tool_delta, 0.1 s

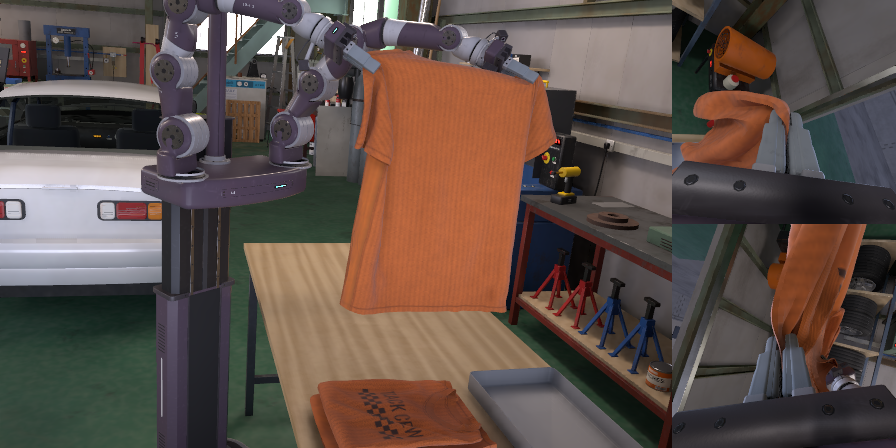R 86 35 1458, 84 49 -24, 0 43 90, 7. L 477 36 1555, 82 37 -43, -13 -62 -78, 7. Base. Camera 1654, 2 27 96, 100 -7 0

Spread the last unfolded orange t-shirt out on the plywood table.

R501499499500500500497 L500500500500500500498 B500500500
